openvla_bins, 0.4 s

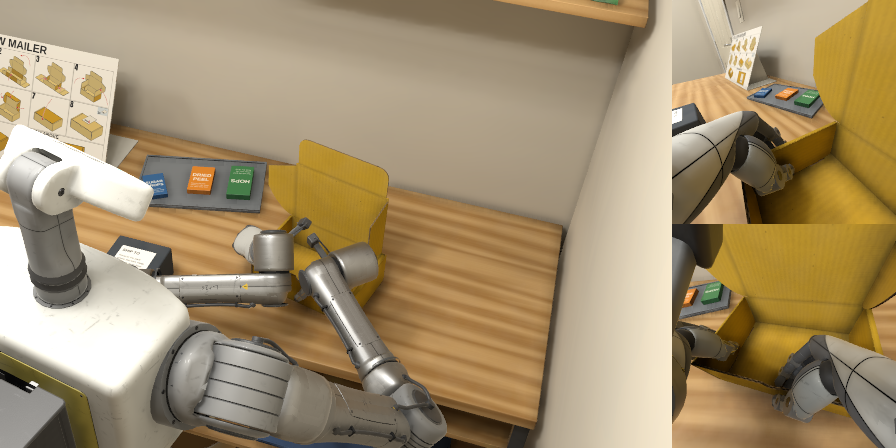R -68 146 1759, -68 54 50, 43 -26 87, 11, tips 16 37 134, 24 63 135, 6 64 134, -10 57 127. L -146 67 1822, 23 40 89, 77 48 -41, 3, tips 18 -45 131, 25 -65 134, 6 -63 133, -11 -61 130. Base. Camera 2111, 6 -74 -67

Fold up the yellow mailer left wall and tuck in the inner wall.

128 128 129 127 126 127 0 130 141 123 127 120 125 128 125 127 128 127 128 132 131 130 138 121 137 0 128 128 128 128 128 128 128 128 128 128 128 128 128 128 128
